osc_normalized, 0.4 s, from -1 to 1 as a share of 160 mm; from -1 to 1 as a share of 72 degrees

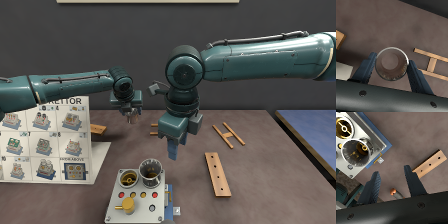R 371 -26 212, 0 1 -100, 87 -49 -1, 44. L 629 153 130, 41 4 -91, 8 -100 0, 57. Base. Head 0 37. Camera 116 -1 517, 80 0 -60, 0 -100 0

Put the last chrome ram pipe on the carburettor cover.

[0.028, -0.070, -0.001, -0.004, 0.001, 0.000, 0.17, -0.540, -0.083, 0.276, 0.000, 0.003, -0.423, 0.07, 0.000, 0.000, 0.000, 0.000, 0.000]
